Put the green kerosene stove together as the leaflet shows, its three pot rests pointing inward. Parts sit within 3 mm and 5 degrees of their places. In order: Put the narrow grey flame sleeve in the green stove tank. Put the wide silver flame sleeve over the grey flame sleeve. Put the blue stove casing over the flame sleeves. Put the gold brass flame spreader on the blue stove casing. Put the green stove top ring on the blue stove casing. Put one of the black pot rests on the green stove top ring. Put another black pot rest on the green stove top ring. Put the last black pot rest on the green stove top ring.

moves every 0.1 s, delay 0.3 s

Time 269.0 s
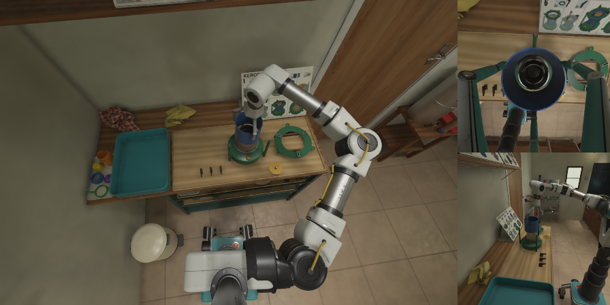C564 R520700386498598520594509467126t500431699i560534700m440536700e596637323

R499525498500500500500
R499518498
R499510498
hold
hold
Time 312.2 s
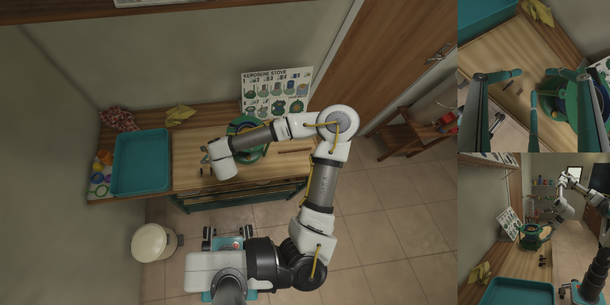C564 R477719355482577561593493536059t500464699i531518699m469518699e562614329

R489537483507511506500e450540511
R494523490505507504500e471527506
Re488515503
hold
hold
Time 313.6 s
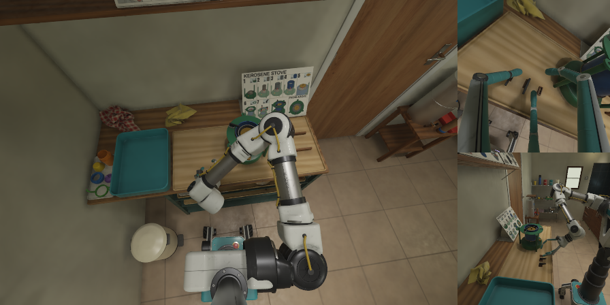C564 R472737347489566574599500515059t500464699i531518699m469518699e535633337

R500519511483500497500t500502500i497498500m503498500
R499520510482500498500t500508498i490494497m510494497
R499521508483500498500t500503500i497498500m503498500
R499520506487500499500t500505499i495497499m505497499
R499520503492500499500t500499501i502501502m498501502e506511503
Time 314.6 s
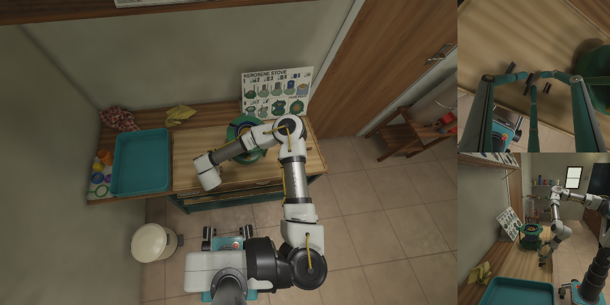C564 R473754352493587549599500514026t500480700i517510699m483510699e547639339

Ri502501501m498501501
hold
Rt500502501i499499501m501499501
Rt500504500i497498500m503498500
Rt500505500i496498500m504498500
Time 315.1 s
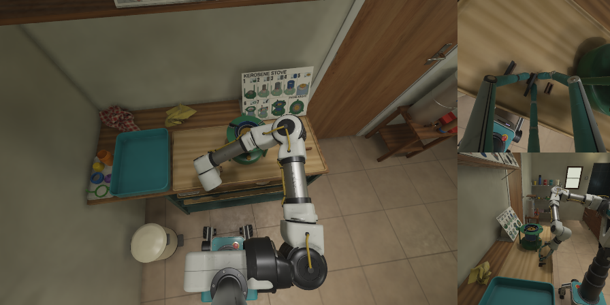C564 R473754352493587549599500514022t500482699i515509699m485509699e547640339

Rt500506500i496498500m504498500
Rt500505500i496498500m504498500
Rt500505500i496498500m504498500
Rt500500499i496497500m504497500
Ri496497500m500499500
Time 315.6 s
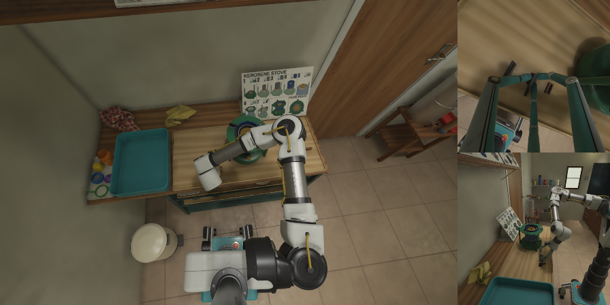C564 R473754352493587549599500514011t500489700i511506699m489506699e547640339

Ri495496500
Rt500504499i497497498m504497498
Rt500511497i490493495m513492495
Rt500517494i484490491m519489491
Rt500518493i482488491m517488492
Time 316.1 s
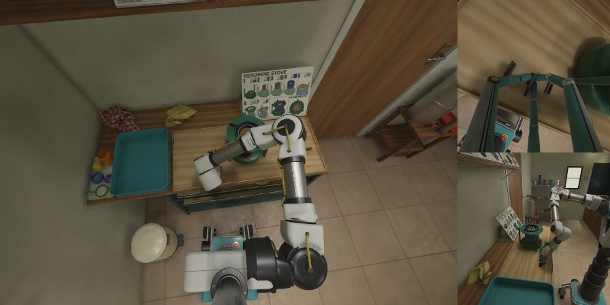C564 R473754352493587549599500514007t500488699i506504700m491505700e547640339

Ri481488491m518488491
Rt500516494
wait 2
R499495499
R499491499
R499486499
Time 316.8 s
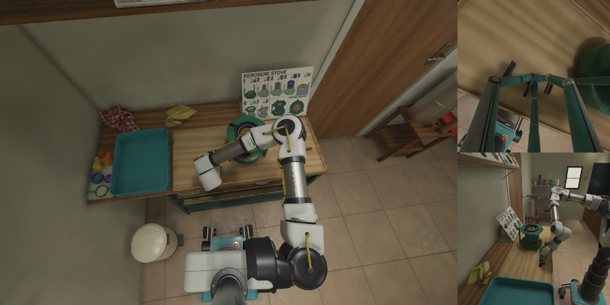C564 R473754352493587549599500514001t500491699i504504699m496504698e547640339

R500481499
R500473500500502501500
R501464501500505502500
R504453503500508504500e520472492
R509445506499511506500e529469489
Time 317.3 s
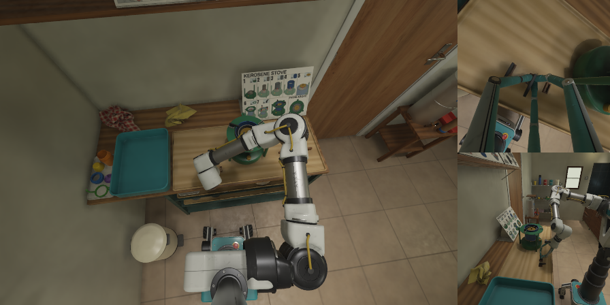C564 R473748352493587549599500514001t500491699i504504699m496504698e549636338

R515441510499513508500e537470486
R521443513499515509500e546475485
R527446518499516509500e550480483
R532449521499517509500e552484481
R536454524499517510500e553488478
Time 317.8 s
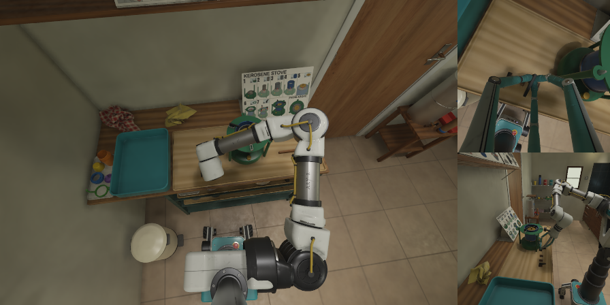C564 R477728355493587550600508500001t500491699i504504699m496504698e558626335

R539458526499518510500
R542464528499518510500
R544468530499518510500
R547473531499518510500i482487490
R549477532499518510500
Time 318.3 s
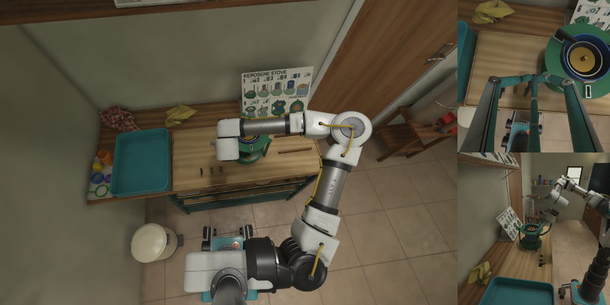C564 R494706366493586550593524472001t500491699i504504699m496504698e584618324

R550482533499518510500e542511476
R550487534499518510500e538513477
R551493534500517509500e535515478
R551498533500516509500e532519480
R550505533500515508500e528519482
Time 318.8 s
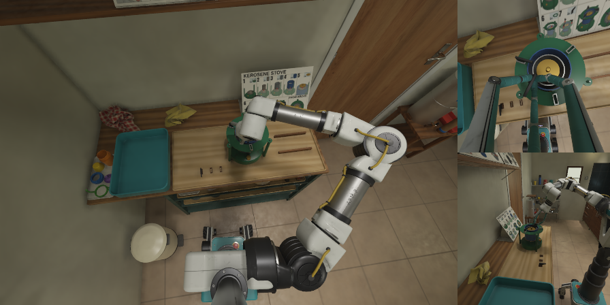C564 R515697381493586550577537448001t500490699i504504699m496504698e603623314

R547510531500513508500
R539514526500511506500
R530514519500508504500
R517509511500505502500
R507504504
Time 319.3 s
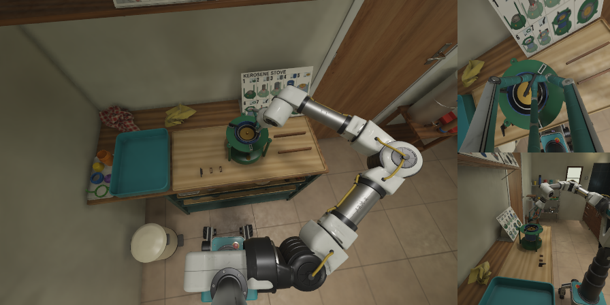C564 R536700395492586551558545433001t500490699i504504699m496504698e613630307

hold
hold
hold
hold
hold
R498497499
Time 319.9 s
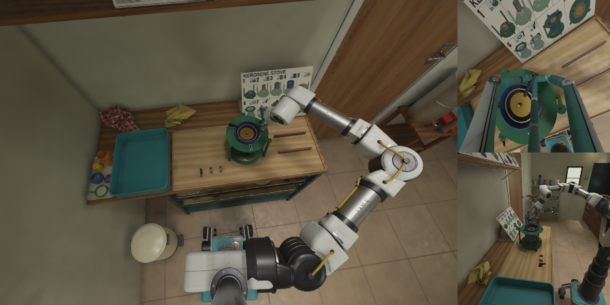C564 R541703398493586551555546430001t500490699i504504699m496504698e615633306

hold
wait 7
R498503498499499500500
R498508498499498500500
R498510498
R498508499499499499500
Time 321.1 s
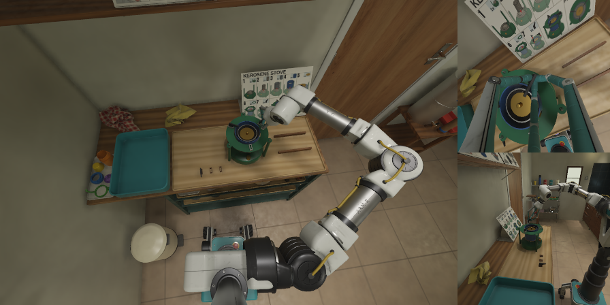C564 R541703398493586551555546430001t500490699i504504699m496504698e615632306

R498503501495499496500
R497499503490499492500
R497497506486500488500
R496497507484500486500
R494497507485501484500
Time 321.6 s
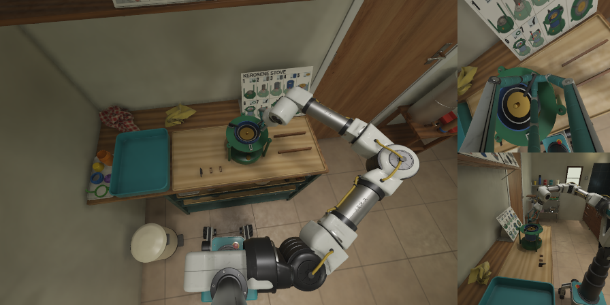C564 R540706398495589545558539429001t500490699i504504699m496504698e612633309

R492499505487501482500i482488491e451485530
R489501503493501480500
R489502500498501479500
R490503498503501482500
R492502496505501487500
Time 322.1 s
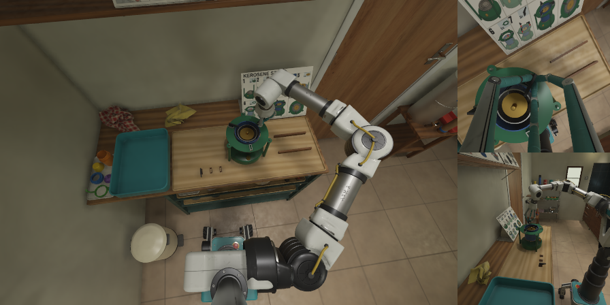C564 R540706400515595527563512423001t500490699i504504699m496504698e597628320

R495501496505500493500
hold
R499500498501500499500
hold
hold
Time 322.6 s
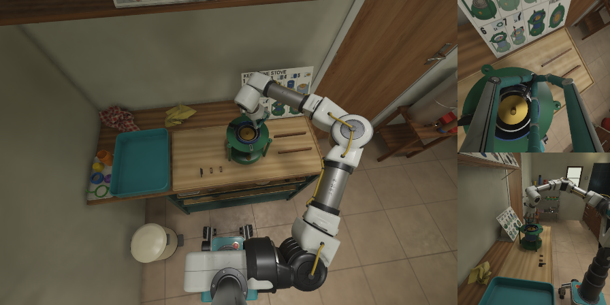C564 R538708399535589530564501423001t500491699i504504699m496504698e583623326

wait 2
R498500499
R498501498
R498502498
R499502498t500512496i487491494m514491494
Rt500504499i495497498m505497498
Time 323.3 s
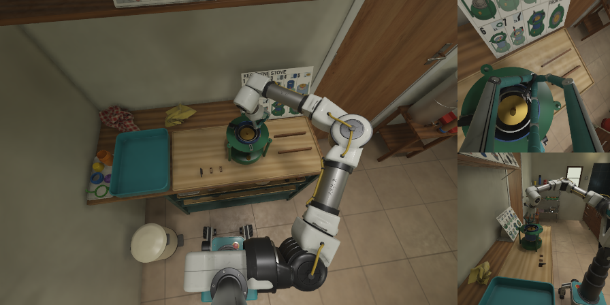C564 R538708399535589530563501423001t500491699i504504699m496504698e583623326

Rt500499500i501500500m499500500
Rt500499500i501500500m499500500
Rt500499500i501501500m498501500
Rt500498500i501501500m498501500
Rt500494500i506503500m493503500
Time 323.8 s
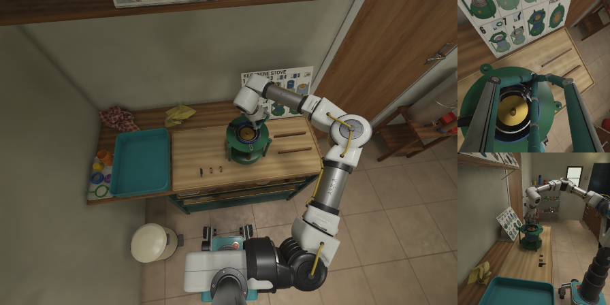C564 R538709399535589530563501423005t500489699i506505699m495505699e583623326

Rt500490500i511505500m490505501
Rt500494500m491504501
hold
Ri502500500
Rm499500500
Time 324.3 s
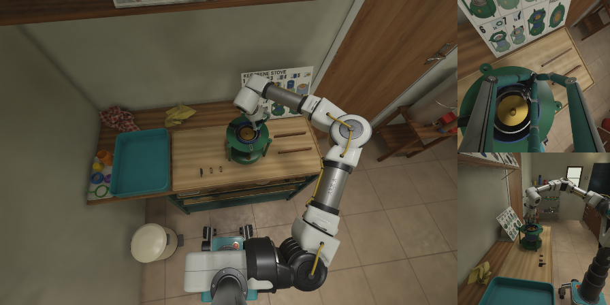C564 R538709399535589530563501423023t500480699i514509699m486509699e583623326

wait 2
R500498498t500496500i504502500m496502500
R501495497
R501488497
R498479496500499500500t500498500i502501500m497501500
R491472492500497500500
R482469486500494501500t500497500i502502500m497502500
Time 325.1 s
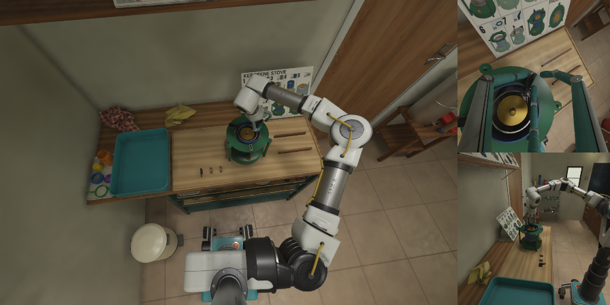C564 R539708399535589530563501423035t500476699i521512699m480512700e583623326

R469475477500490501500i502501500m498501500
R457484469501487501500t500497500i502501500m498501500
R450495464501485501500i502501500m498501500e490490500
R448502462502484501500t500498500i503502500m497502500
R449507462502483501500t500497500
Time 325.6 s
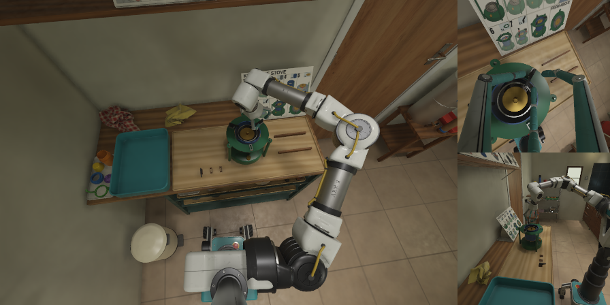C564 R533699395532589532568502427042t500472699i523514699m476514700e583618324

R450510462502482501500i502501500m498501500
R449513462503482500500t500497500i503501500m497501500
R450515462503481500500t500498500i503501500m497501500
R450517463504481500500t500497500i503502500m497502500e474498507
R451519463504481499500
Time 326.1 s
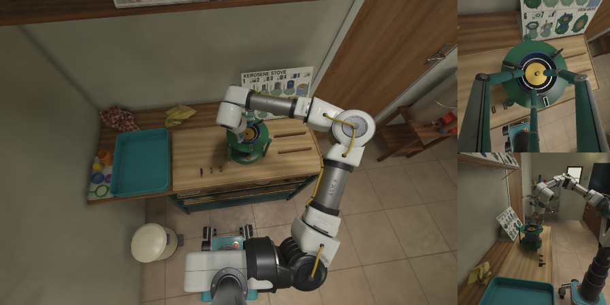C564 R511700380522588542584505446050t500468699i527516699m473516700e578615325

R452522464505481499500t500498500i502502500m498502500
R452524464506481498500i501501500m499501500
R453526465506482498500t500499500
R454529465506483498500
R456532467506484498500
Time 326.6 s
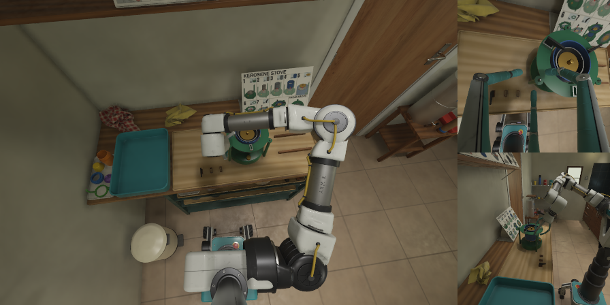C564 R487708364508584553597506475059t500464699i531518699m469518700e561614329

R458535468507484498500
R461539471507485497500e445518505
R465541473506487497500e446522503
R473538479505490498500e454523501
R482533485504492499500e468520501
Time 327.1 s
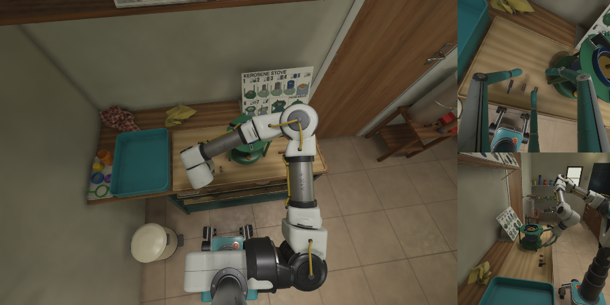C564 R469720352498579561600504498059t500464699i531518699m469518700e543618332

R491520492e484513501
hold
hold
hold
hold
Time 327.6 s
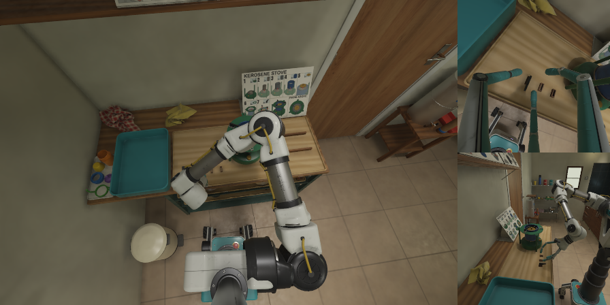C564 R459736344491575566599501513059t500464699i531518699m469518700e525627333

hold
hold
R500500500
hold
hold
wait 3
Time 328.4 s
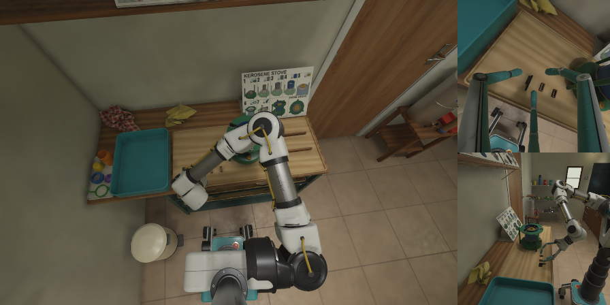C564 R459736344490575566599501514059t500464699i531518699m469518700e525627333

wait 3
R499502504495500498500t500501500i499499500m501499500
R500504508489500497500t500505499i493496499m507496499
R500507512483500497500t500502500i498499500m502499500
R500509513479500497500t500506500i496498500m504498500
R499510512477500498500t500509501i497498501m504498501
R499510512477500497500t500506500m504497500
R499511511476499497500t500505500i496497500m504497500
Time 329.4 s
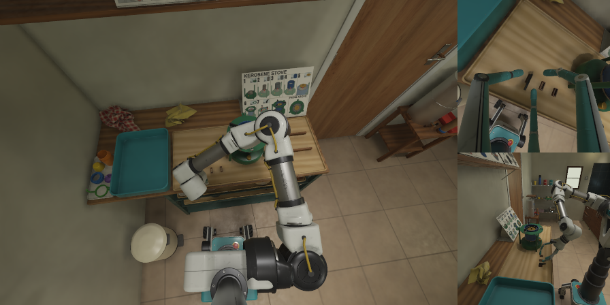C564 R459739347494585552599499513051t500468699i527516699m473516699e533629336

R499511511476499497500t500503500i495497500m504497500
R499513510477500497500t500504499i494497498m506497498
R499515509478500497500t500501500i498499500m502499500
R499516506482500498500
R498517504487499499500t500501501i499500501m501500501
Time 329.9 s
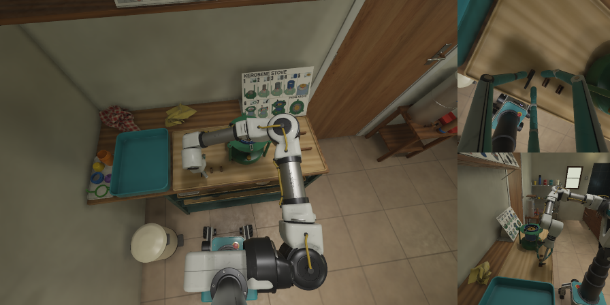C564 R459745350498598519599499514032t500478699i520511699m480511699e543640339

R499517501493500500500t500501500i498499500m502499500
R499515500497500500500t500507498i491495497m509495497
R499509499t500501500i499499500m501499500
R499504499t500506499i493496498m507496498
Rt500499501i502501501m498501501
